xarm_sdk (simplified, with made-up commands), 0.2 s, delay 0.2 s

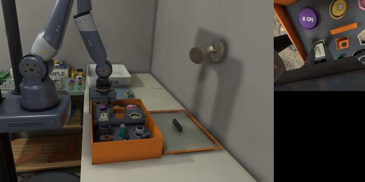R 330 -29 84, -1 0 -100, 100 -1 -1, 33. Base. Camera 269 -869 533, 23 90 -36, 97 -22 7
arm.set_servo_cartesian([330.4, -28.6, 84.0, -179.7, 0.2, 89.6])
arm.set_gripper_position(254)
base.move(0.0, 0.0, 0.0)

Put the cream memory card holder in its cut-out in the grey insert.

arm.set_servo_cartesian([329.8, -28.3, 82.7, -179.6, 0.2, 90.1])
arm.set_gripper_position(339)
